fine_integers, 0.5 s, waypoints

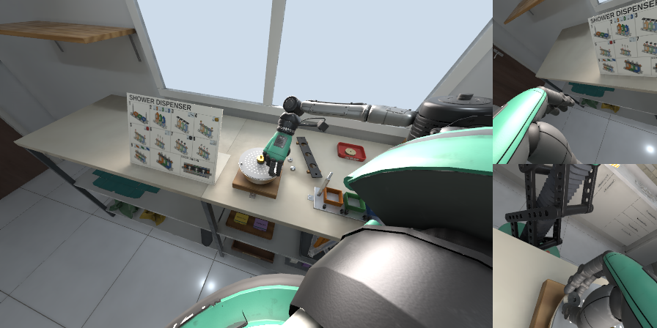R 353 -352 109, 0 -1 -100, -47 88 -1, 12, tips 16 33 124, 24 58 125, 6 62 125, -10 41 57, -22 41 52. L 380 196 391, 0 0 -100, -100 0 0, 96, tips 15 12 123, 21 -106 124, 4 -106 125, -13 -107 122, -28 -104 102. Base. Head -32 45. Camera 81 -43 555, 58 -37 -72, -53 -85 2
35255,-35216,10881,7580,-30422,145,1186,1551,3327,12401,2401,5794,12538,612,6230,12531,-989,4102,5732,-2162,4063,5199,37967,19602,39143,-22214,22214,-18,9600,1511,1200,12309,2106,-10570,12422,399,-10625,12528,-1252,-10686,12156,-2814,-10441,10219,0,0,0,-5565,7848

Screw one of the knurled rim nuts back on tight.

35362,-35195,10870,-9668,-29896,139,21,1651,5327,11701,2201,4694,12138,592,5062,12033,-985,4222,5586,-2162,4163,5099,38040,19633,39114,-22216,22211,-7,9600,1511,1200,12309,2106,-10570,12422,399,-10625,12528,-1252,-10686,12156,-2814,-10441,10220,10,-5,-2,-5570,7841
